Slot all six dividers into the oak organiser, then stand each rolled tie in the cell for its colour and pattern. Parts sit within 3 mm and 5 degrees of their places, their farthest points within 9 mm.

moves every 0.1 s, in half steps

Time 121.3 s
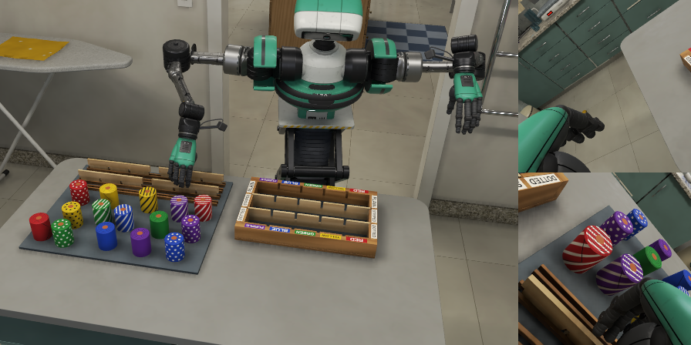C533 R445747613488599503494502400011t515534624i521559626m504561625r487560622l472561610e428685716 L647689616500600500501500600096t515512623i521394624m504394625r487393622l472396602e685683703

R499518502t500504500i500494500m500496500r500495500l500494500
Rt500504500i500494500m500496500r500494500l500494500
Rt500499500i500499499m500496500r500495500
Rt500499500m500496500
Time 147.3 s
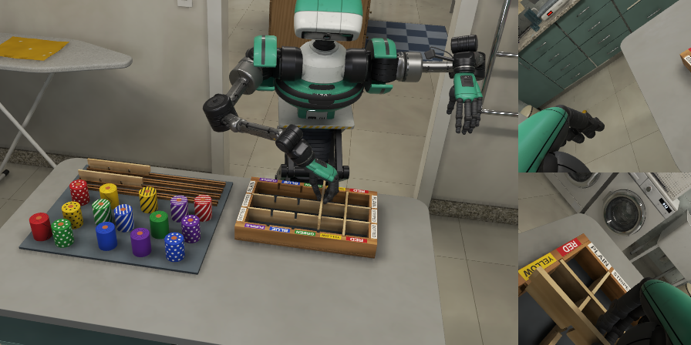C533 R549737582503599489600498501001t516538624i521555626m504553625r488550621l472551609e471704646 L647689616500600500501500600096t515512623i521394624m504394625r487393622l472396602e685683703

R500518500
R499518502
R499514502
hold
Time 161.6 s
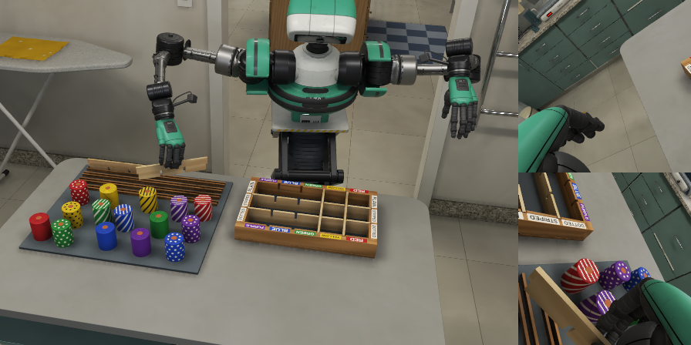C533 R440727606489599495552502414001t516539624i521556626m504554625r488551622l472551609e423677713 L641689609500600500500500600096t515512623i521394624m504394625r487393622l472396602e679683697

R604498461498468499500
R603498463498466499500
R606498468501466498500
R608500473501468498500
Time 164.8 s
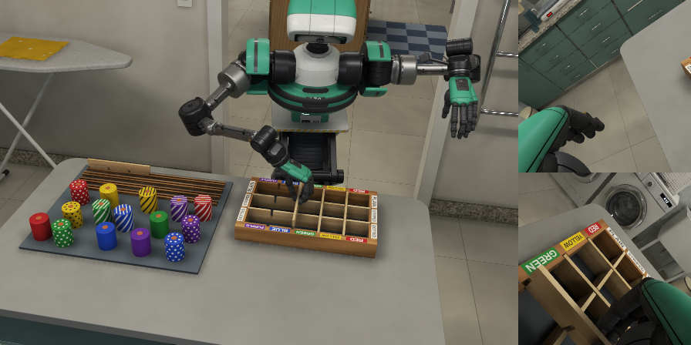C533 R531741585502599488600498500001t515539624i520555626m504554625r488551622l472551609e452709648 L641689609500600500500500600096t515512623i521394624m504394625r487393622l472396602e679683697

hold
hold
hold
R498502499
R498504499
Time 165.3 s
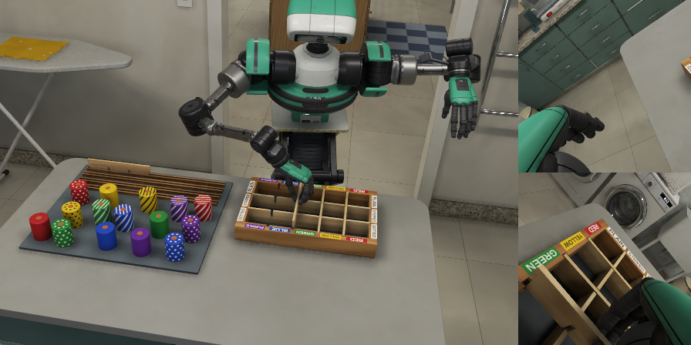C533 R531741585502599488600498500001t515539624i520556626m504554625r488551622l472551609e452709648 L641689609500600500500500600096t515512623i521394624m504394625r487393622l472396602e679683697

R497508501497502501500
R497512501496502501500
R499514502494500500500
R500514500
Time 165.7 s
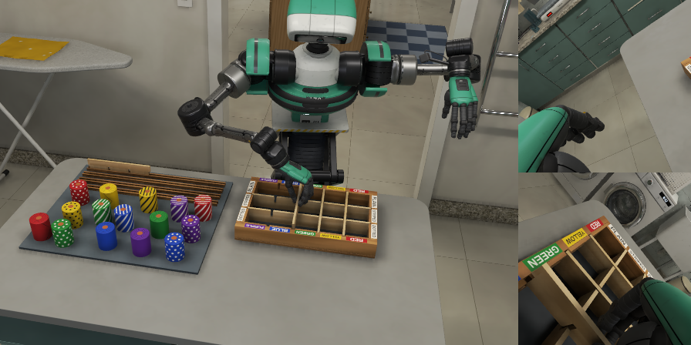C533 R531743585502599485600498499001t515539624i520555626m504554626r488551622l472551609e451710649 L641689609500600500500500600096t515512623i521394624m504394625r487393622l472396602e679683697

R498514499
R498516499499500502500
R497516501
R499518502
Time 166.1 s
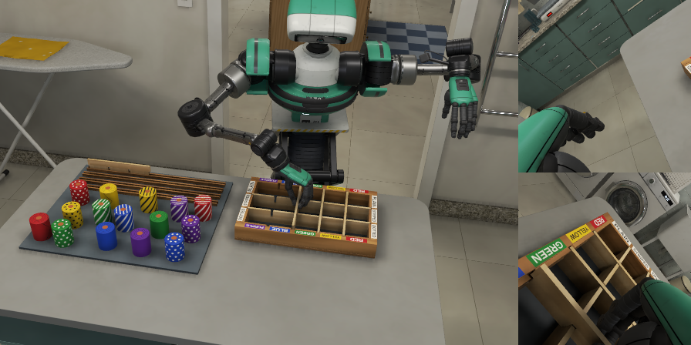C533 R531745585501599484600499499001t515539624i520555626m504554626r488551622l472551609e451711649 L641689609500600500500500600096t515512623i521394624m504394625r487393622l472396602e679683697

R499516502
R499516502
R498514499
R498514499
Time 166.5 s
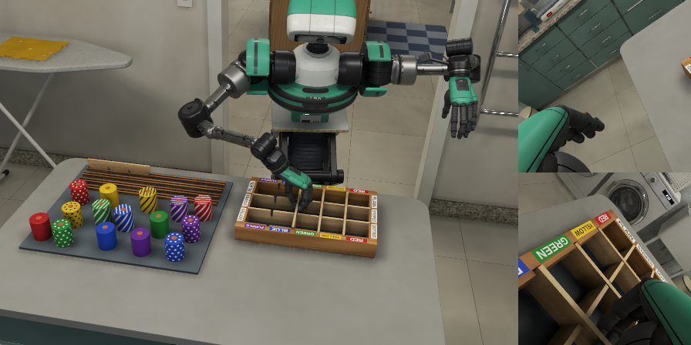C533 R531748585501599484600499499001t515539624i520556626m504554625r488551622l472551609e451712650 L641689609500600500500500600096t515512623i521394624m504394625r487393622l472396602e679683697

R499514502
R499514502
R499512502
R499508502
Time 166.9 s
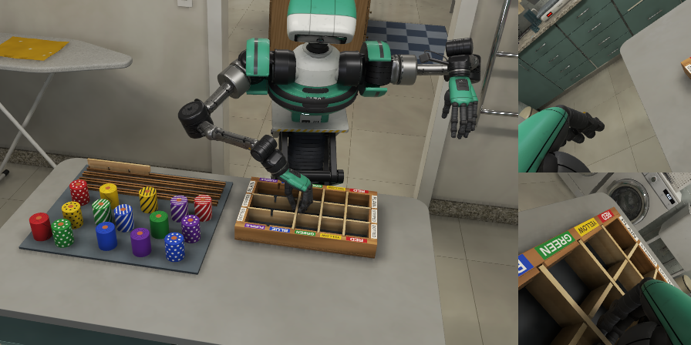C533 R531750585501599484600499499001t515539624i520556626m504554625r488551622l472551609e451712650 L641689609500600500500500600096t515512623i521394624m504394625r487393622l472396602e679683697

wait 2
Rt500509497i500493497r500498499
R500506500t500501500i500499500m500499500r500499500
Rt500499500i500501500m500501500r500501500l500501500
Rt500499500i500502500m500502500r500502500l500502500
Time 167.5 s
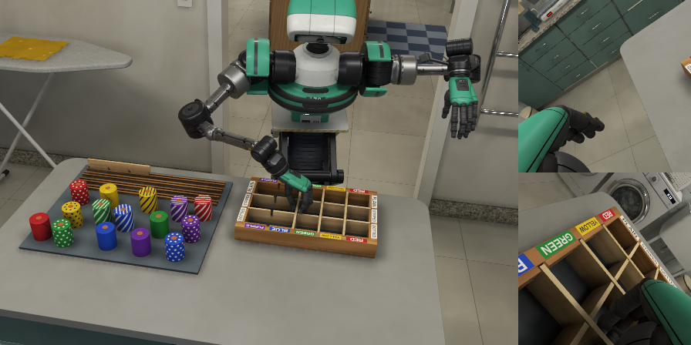C533 R531751585501599484600499499004t515537625i521557626m504555626r488552622l472551609e451713650 L641689609500600500500500600096t515512623i521394624m504394625r487393622l472396602e679683697

Rt500498500i500502500m500503500r500503500l500503500
R499496502t500498500i500503500m500504500r500503500
R499476502t500492500i500507500m500508500r500511500l500511500
R496452501t500493500m500507500r500511500l500513500
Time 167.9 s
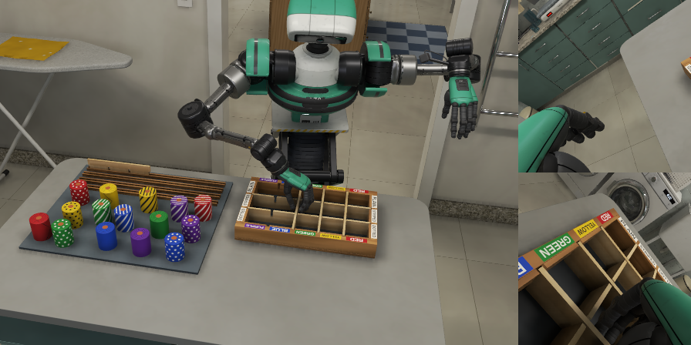C533 R531748586501599484600499499014t515533625i521562626m504561625r488559622l472558609e451712650 L641689609500600500500500600096t515512623i521394624m504394625r487393622l472396602e679683697

R482428502500506500500e484466499
R464418507500512500500t500498500l500506500
R434440515500522500500
R404474520502530501500
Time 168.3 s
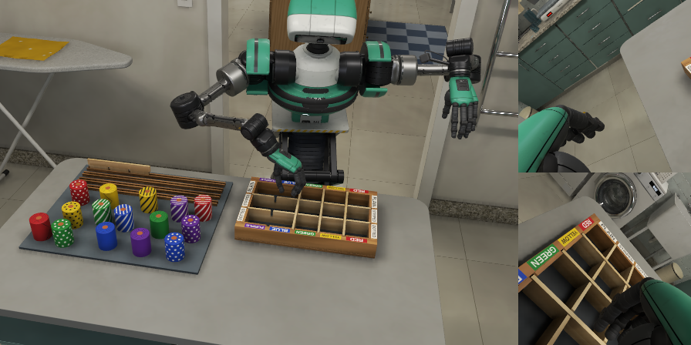C533 R521734588499599484599499487020t515529625i521565626m504564626r488565622l472567609e444706653 L641689609500600500500500600096t515512623i521394624m504394625r487393622l472396602e679683697

R391494522502536501500i500499499
R389500523502536501500
R390500524502534501500
R391500522502534501500
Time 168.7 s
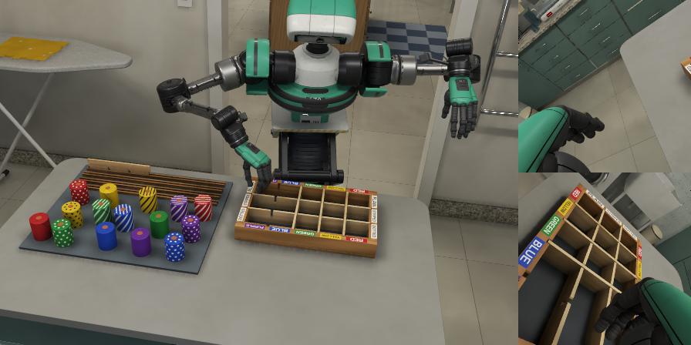C533 R497734593495599486593499462020t515529625i521564625m504564626r488565622l472567609e431701671 L641689609500600500500500600096t515512623i521394624m504394625r487393622l472396602e679683697

R389500522502534501500
R389500522502532501500
R389500522502532501500
R389500522502532501500
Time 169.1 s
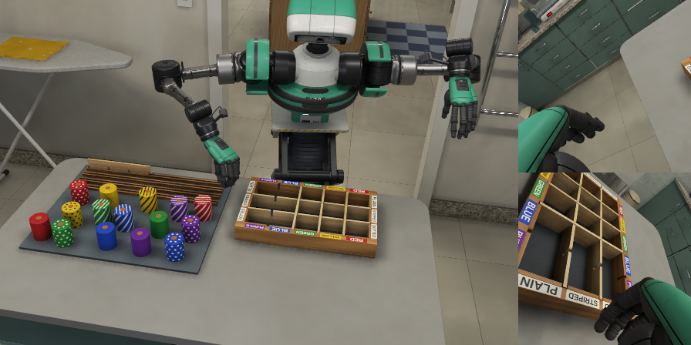C533 R474734597492599489581500441020t515529625i521564625m504564626r488565622l472567609e423692689 L641689609500600500500500600096t515512623i521394624m504394625r487393622l472396602e679683697

R389500523502532501500
R390500526500530500500
R395502536500532500500e502454570
R398500546502532501500e507454574
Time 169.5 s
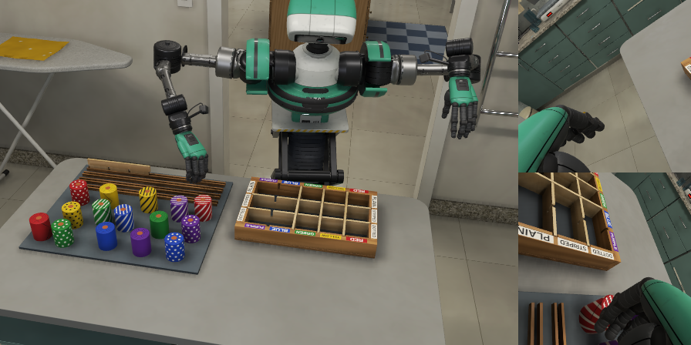C533 R451734604490599491565500424020t515529625i521564625m504564626r488565622l472567609e422681704 L641689609500600500500500600096t515512623i521394624m504394625r487393622l472396602e679683697

R402498553502532501500e513454574
R405502561502532501500
R407500562502532501500
R405498561500532500500
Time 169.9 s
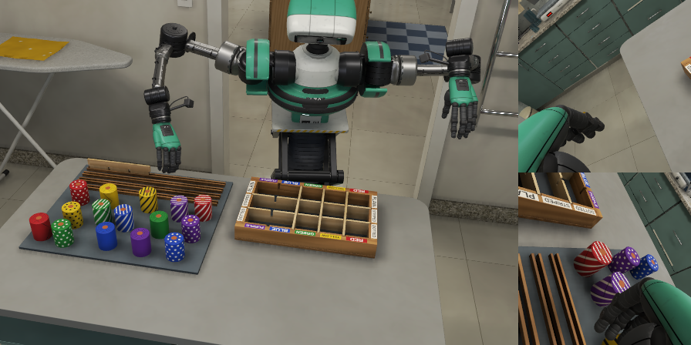C533 R430734616488599494545500411020t515529625i521564625m504564626r488565622l472567609e426671720 L641689609500600500500500600096t515512623i521394624m504394625r487393622l472396602e679683697

R404498558500532500500
R402500558503532499500
R401500555503534499500
R402500553502536501500
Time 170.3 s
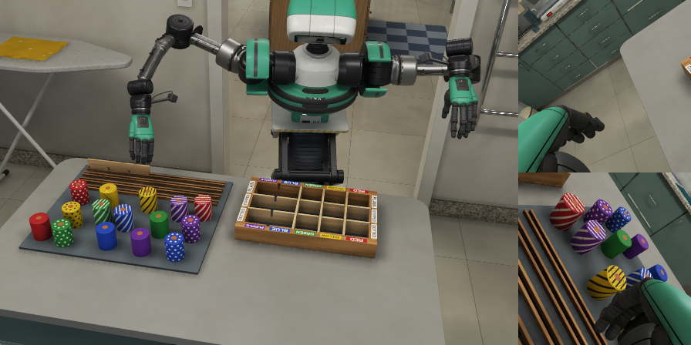C533 R409734629488599498522500403020t515529625i521564625m504564626r488565622l472567609e430667730 L641689609500600500500500600096t515512623i521394624m504394625r487393622l472396602e679683697

R402500553502536501500
R402502551502534501500
R413514544502530501500
R433530536500524500500
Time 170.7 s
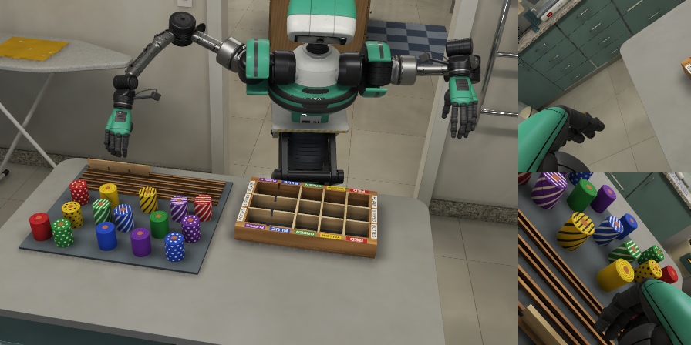C533 R390736639488599501499501400020t515529625i521564625m504564626r488565622l472567609e432666733 L641689609500600500500500600096t515512623i521394624m504394625r487393622l472396602e679683697

R459542522500514500500
R482544509501506503500
R495528503501502503500
R500510500
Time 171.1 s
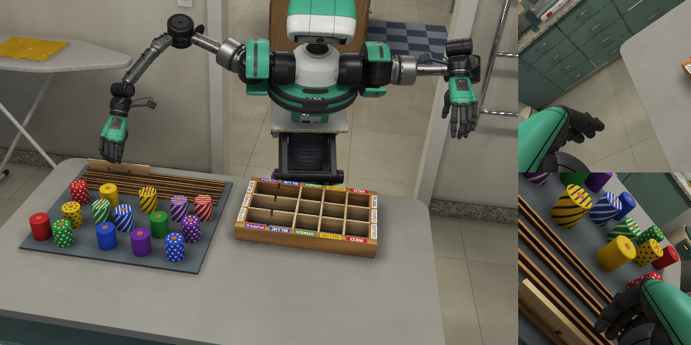C533 R386743641488599502494502400020t515529625i521564625m504564626r488565622l472567609e431667732 L641689609500600500500500600096t515512623i521394624m504394625r487393622l472396602e679683697

hold
hold
R501512503t500504500i500498500m500496500r500497500l500497500
R501524503t500506500i500496500m500494500r500495500l500495500
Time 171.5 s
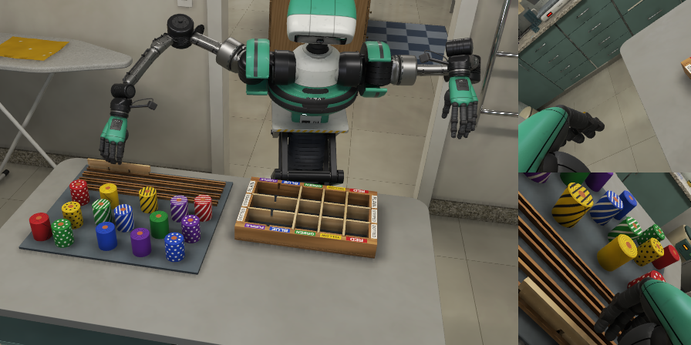C533 R386745641488599502494502400017t515531625i521563625m504562626r488563622l472565609e431667732 L641689609500600500500500600096t515512623i521394624m504394625r487393622l472396602e679683697

R502530501t500506500r500495500l500495500
R500528500t500506499i500496500m500494499r500494500l500495500
R500518500t500505500i500496500m500494500r500494500l500495500
R500506500t500505500i500496500m500495500r500494500l500495500
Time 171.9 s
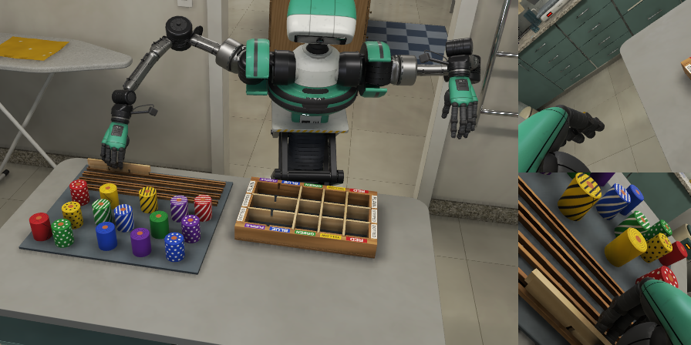C533 R386750641488599502494502400006t515537624i521559625m504556625r488557622l472560609e430669731 L641689609500600500500500600096t515512623i521394624m504394625r487393622l472396602e679683697

Ri500495500m500495500r500494500l500495500
Rt500499499i500495500m500500499l501495500
Rt501505498i500498499m500498499r500496500l501495500
Rt501513496i500497498m501497498
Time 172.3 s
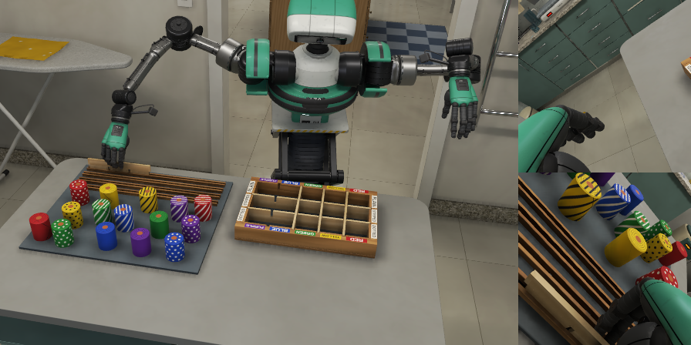C533 R386750641488599502494502400004t515536625i521555626m504554625r487551622l472554609e430669731 L641689609500600500500500600096t515512623i521394624m504394625r487393622l472396602e679683697

Rt502520493i500494497m501495498l500498500
R500496500i500493497m501495498r501497498
R500480500m500494497r501496498
R500458500i499492497r501495498
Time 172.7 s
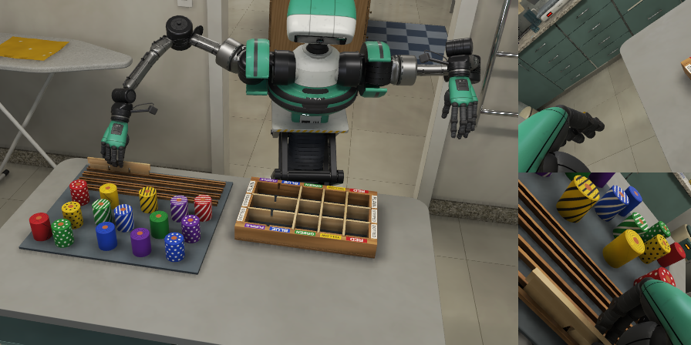C533 R386747641488599502494502400001t515539624i521556625m504554625r488552622l472552609e430669731 L641689609500600500500500600096t515512623i521394624m504394625r487393622l472396602e679683697

R500436500r500496498
R504422499
R520416492500494500500
R539422479501484498500
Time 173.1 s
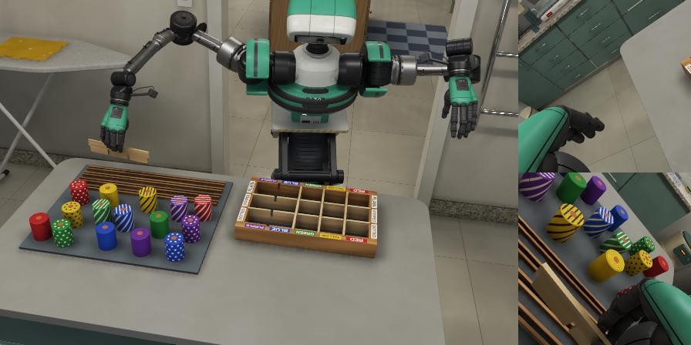C533 R389731640487599502497501400001t516540624i520557625m504553625r487549621l472552609e433665734 L641689609500600500500500600096t515512623i521394624m504394625r487393622l472396602e679683697

R567450466501474498500
R587480456498466499500
R597496451498464499500t500516494i500490496
R598500449500464500500
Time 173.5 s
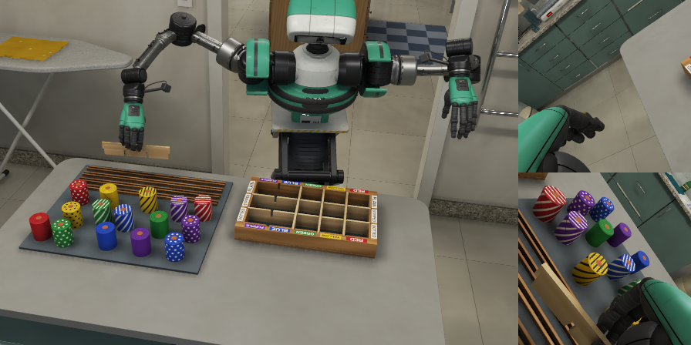C533 R407727631488599499521501402001t516539624i521557625m504553625r487549621l472552609e432666733 L641689609500600500500500600096t515512623i521394624m504394625r487393622l472396602e679683697

R596500446501464498500
R593500443501464498500
R591500438500464500500
R589500437500464500500
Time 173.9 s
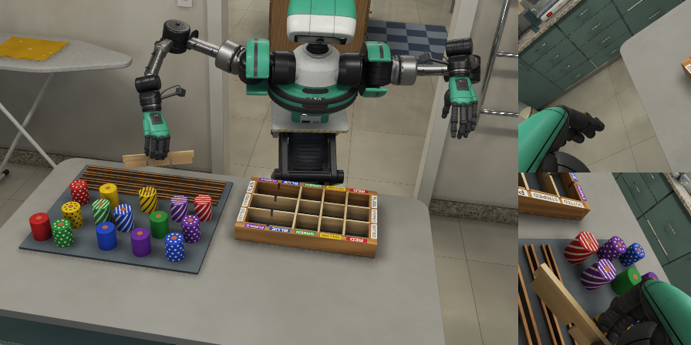C533 R427727618488599496546502411001t516539624i521557625m504553625r487550621l472552609e427670724 L641689609500600500500500600096t515512623i521394624m504394625r487393622l472396602e679683697

R589500435498464499500
R589498435499466497500
R591498442500466500500
R595500450500466500500t499516494
